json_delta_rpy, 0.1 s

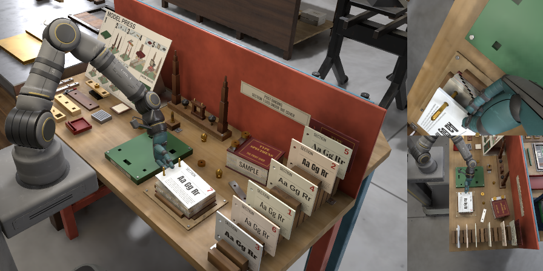R 349 -226 947, -18 -98 -13, -5 14 -99, 2, tips 11 31 105, 17 45 106, 1 45 105. Base. Camera -235 -948 1765, 56 57 -60, 72 -69 3

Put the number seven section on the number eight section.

{"arm": {"grip": 0.06, "index": {"index_x": -0.2, "index_y": 0.9, "index_z": 0.1}, "middle": {"middle_x": -0.2, "middle_y": 1.3, "middle_z": -0.2}}}
